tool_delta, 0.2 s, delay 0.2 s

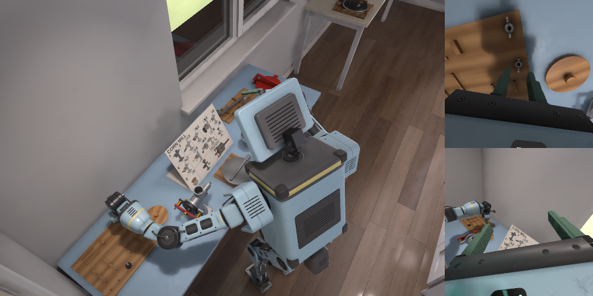R 91 1008 1000, -99 7 -9, -11 -41 90, 110. L -493 1477 662, 0 100 -2, 85 1 52, 32. Base. Camera 1561, -1 80 60, 100 1 0

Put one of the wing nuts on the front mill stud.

L500501535500500479500 B500500500
